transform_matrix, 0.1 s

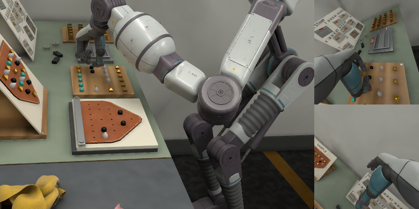R 773 -186 1200, 0 0 -100, 100 0 0, 119, tips 21 -14 152, 30 130 154, 6 130 155. L 615 -39 816, -2 5 -100, -39 92 5, 8, tips 24 -38 133, 26 -78 135, 9 -54 93. Camera 1036 1355 1357, -40 -81 -42, -91 41 8
right matrix: 0.000 1.000 0.003 0.773 1.000 0.000 -0.001 -0.186 -0.001 0.003 -1.000 1.200; gripper: 0.119; thumb: 0.021 -0.014 0.152; index: 0.030 0.130 0.154; middle: 0.006 0.130 0.155
left matrix: -0.922 -0.386 -0.021 0.615 -0.387 0.921 0.049 -0.039 0.000 0.053 -0.999 0.816; gripper: 0.008; thumb: 0.024 -0.038 0.133; index: 0.026 -0.078 0.135; middle: 0.009 -0.054 0.093

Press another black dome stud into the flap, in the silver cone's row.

left matrix: -0.922 -0.386 -0.018 0.616 -0.387 0.921 0.045 -0.038 -0.001 0.048 -0.999 0.814; middle: 0.009 -0.055 0.093
